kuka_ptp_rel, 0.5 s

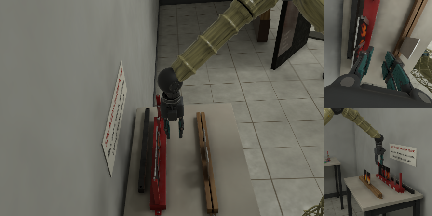R joints 134 1 28 87 -24 -54 111, 803 8 204, -2 0 -100, -97 -24 1, 34. Torso joints 625. Base. Camera 578 829 1009, 24 -74 -63, -96 -25 -7

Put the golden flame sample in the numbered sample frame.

PTP_REL {A1 5.96, A2 -1.71, A3 1.45, A4 14.07, A5 1.68, A6 7.33, A7 5.44}
SET_torso({t1 -1.3})
